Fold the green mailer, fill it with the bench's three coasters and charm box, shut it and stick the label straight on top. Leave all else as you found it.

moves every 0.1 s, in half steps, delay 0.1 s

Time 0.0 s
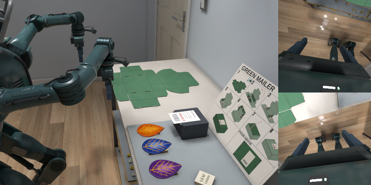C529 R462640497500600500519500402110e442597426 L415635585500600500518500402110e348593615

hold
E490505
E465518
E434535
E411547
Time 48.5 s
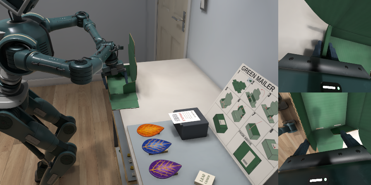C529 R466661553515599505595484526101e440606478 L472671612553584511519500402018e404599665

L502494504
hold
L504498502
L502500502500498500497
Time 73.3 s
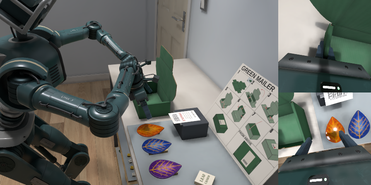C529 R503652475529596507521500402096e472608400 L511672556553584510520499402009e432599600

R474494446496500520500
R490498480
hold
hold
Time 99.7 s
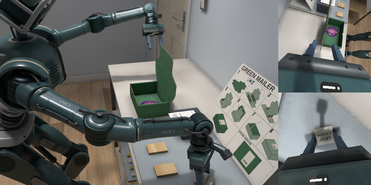C529 R551671402515598491450500413057e469612396 L518615568514574434402500479050e438588593

hold
R500500500500500500497
hold
hold
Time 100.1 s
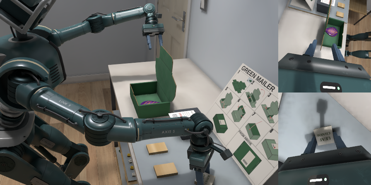C529 R551671402515598491450500413054e469612396 L518615568514574434402500479050e438588593

hold
hold
R478460496e480478464
R454422492e466460436
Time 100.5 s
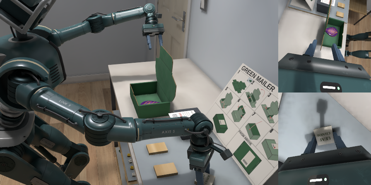C529 R551671402515598491450500413054e469612396 L518615568514574434402500479050e438588593

R444408490e458464436
R448416498e460474450
R456436522500496502500e476478470
R462454552500490502500
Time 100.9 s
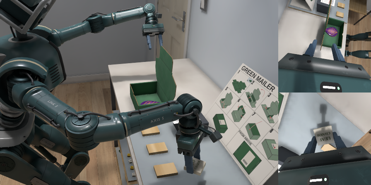C529 R539652401516598491450500413054e460605383 L518615568514574434402500479050e438588593

R470474580500486500500
R476488596500484500500
R476496602500484502500
R476496606500484502500
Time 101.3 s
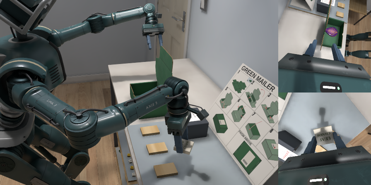C529 R533647419516598493460500408054e460603383 L518615568514574434402500479050e438589593

R476496604502484500500
R478496604502484500500e526498536
R478496602500484500500e528494540
R476494604500482500500 Le498496500
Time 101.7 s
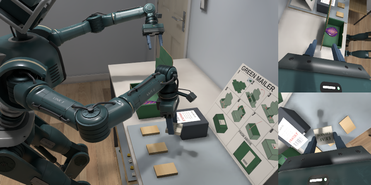C529 R527646442517598495472500404054e466604390 L518615568514574434402500479050e438588594

R476494604500482502500
R476492604502484500500
R476496602502484500500
R478496604500484500500
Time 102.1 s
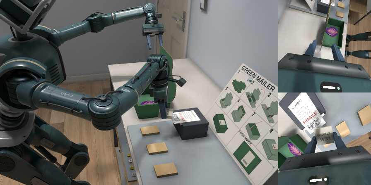C529 R521645465517598497484500401054e473603402 L518615568514574434402500479050e437588593

R478496604500484500500
R476494604500482500500
R476494602500484500500
R476494604502484500500e512490578
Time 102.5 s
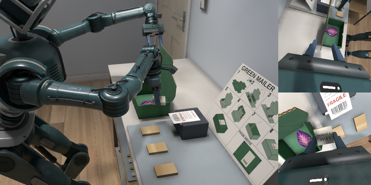C529 R516644488517598499497500400054e478603418 L518615568514574434402500479050e437588593

R476494604502484500500e508490584
R476494604500482500500e502490586
R476496604500482500500e498488590
R476496602500484500500
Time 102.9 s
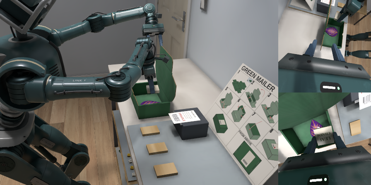C529 R510642511517599501510500401054e479601437 L518615568514574434402500479050e437588593

R480504600502486500500
R488514594502488498500
R502540578500492498500
R514564562
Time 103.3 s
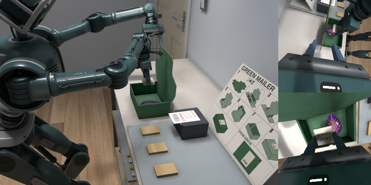C529 R507645533517598503520500402054e476600458 L518615568514574434402500479050e437588593

R512580534
R506586510502500500500
R504586498
R504578498e494536500
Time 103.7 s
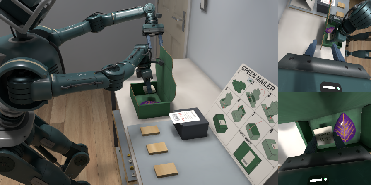C529 R508662539517599504521500402054e471608468 L518615568514574434402500479050e437588593

R506558500e494522506
R506536502500500500510
R506526500
hold
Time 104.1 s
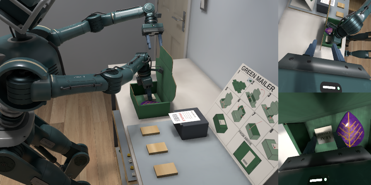C529 R509670540517598504521500402062e470612470 L518615568514574434402500479050e437588593

hold
R506520492
R506486492
R506448492
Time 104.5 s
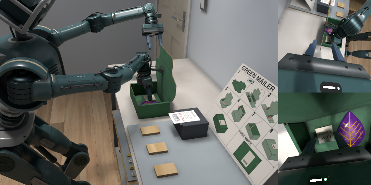C529 R509670540517598502521498402064e469612471 L518615568514574434402500479050e437588594

R504414500
R500410500
R498446502
R500484500
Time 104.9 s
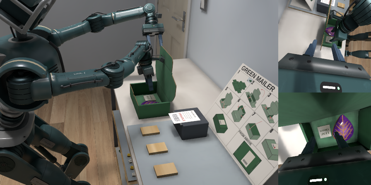C529 R510654539517598504521500402064e471605468 L518615568514574434402500479050e437588593

hold
hold
R492476492502486494460
R486454484506470488460e526478442
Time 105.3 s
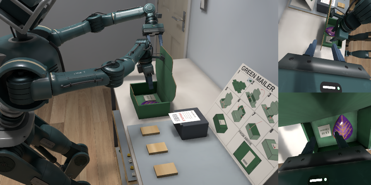C529 R510653539517598504522500402064e471604468 L518615568514574434402500479050e437588593

R484444480508466488460
R482446482508466488460
R486446484506466488460
R494444486506466488465
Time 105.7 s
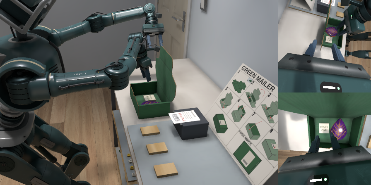C529 R506641535525596515547502412030e476600455 L518615568514574434402500479050e437588593

R502442488506464490500
R508444492506466488500
R516442496508466488500
R520442498508466488500 L500504496
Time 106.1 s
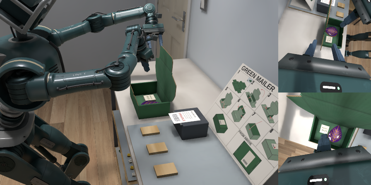C529 R506628533528592527569501427000e478596447 L518615568514574434402500479050e437588593

R524442496506466488500 L504528476
R526442498506466488500e500478486 L508550458500500500478
R526442498508466488500e500478486 L510556452
R526440500508466488500 L508550456
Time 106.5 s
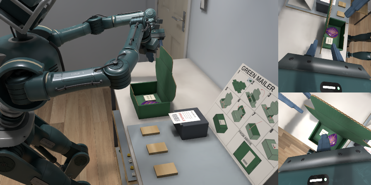C529 R512615532527588539585497448000e479592443 L519622562514574434402500479040e437591594

R526442498508466488500 L508546458
R526442500508466488500 L508542464500500500472
R530448502506466488500 L504526478
R538460508506466486500
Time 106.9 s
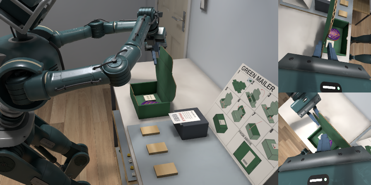C529 R518602532523583551595491471000e478588441 L521632553513574434402499479015e439596593

R552480520506468488500
R566498530506468488500
R562520534506474490500
R548538534506480492500
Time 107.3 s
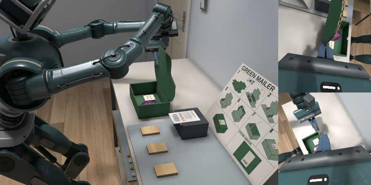C529 R530598537516579560599484495000e476586451 L521632553514574434402500479002e439596593

R528558528502488494500
R506570524
R478546512
R450504496e520528434
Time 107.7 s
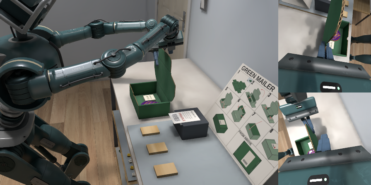C529 R534611543514577562598481502000e474590460 L521632553514574434402500479002e439596593

R434490486e518518424
R428502484e514516432 L500500500
R432520488e508526442
R440538490 L502500502500496502500
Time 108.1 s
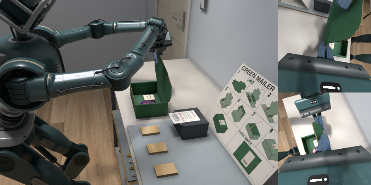C529 R520611540515577562598480501000e478595446 L521632553513574434402501481003e439596593

R454556492
R470570494
R496574496
R522572496
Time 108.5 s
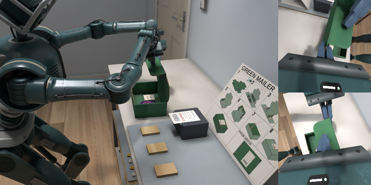C529 R513622539515576563598480501000e479603438 L521632553514574434402501481003e438597594

R526556496
R514532496498500502500
hold
R504512500
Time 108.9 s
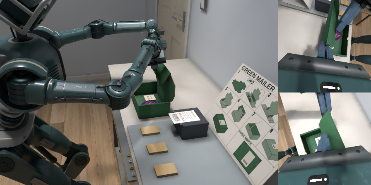C529 R516629538514576563598480502000e479608437 L521632553515574435402501479002e438597594

R492484500
R476448498498500500534
R488422480500500500500e504456490
R514422456e502454478 Le498498500
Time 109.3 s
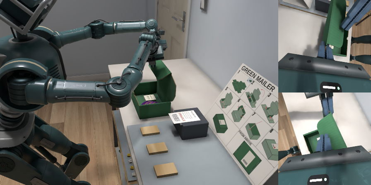C529 R513623537514577563598481502008e479606437 L521632553514574435402500479002e438597594

R532450432498496504500
R538484414496490510500
R542504406496488512500 L500500500
R542510404494488512500 L500500500500500500513
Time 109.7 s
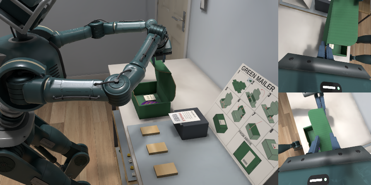C529 R520614521508579561599486506034e479600430 L521632553514574435402500479002e438596594

R542510402494488512500
R542510402496488512500
R540514406496488510500 L496504518506500502500
R538516410494488510500 L492508544512500502500
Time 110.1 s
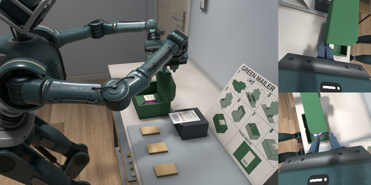C529 R529616500495581559599495516034e479601424 L521632553514574435402500479002e438596594

R526534446496492508500e502494500 L488512560516500504500
R510560492498496504490 L488510560516500504500
R500574520 L492508542510500502500
R494568534498500500500
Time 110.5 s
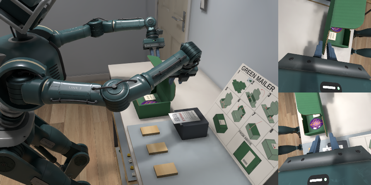C529 R534626491488582557598500521027e479601423 L518634565512581443402500479015e437595595

R494542528 L500502504502500500500
L500500500
hold
R500500500500500500476 L500500500500500500484
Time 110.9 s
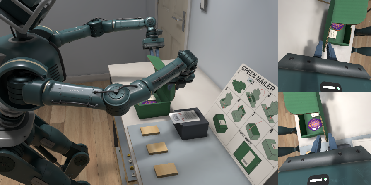C529 R533633496488582556598500521024e479607425 L518635567512582444402500479015e437595596

L500500500
hold
hold
hold
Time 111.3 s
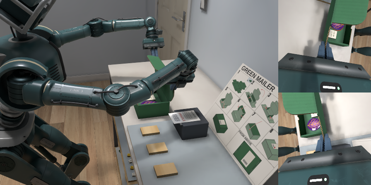C529 R533634496488582556598500521003e479607425 L518635567512582444402500479002e436595596

hold
R494500500500516500500 L496500498500484500500e482490522
R488500502500532502500 L492500496500470502500
R484500504500536502500 L488500496500464502500
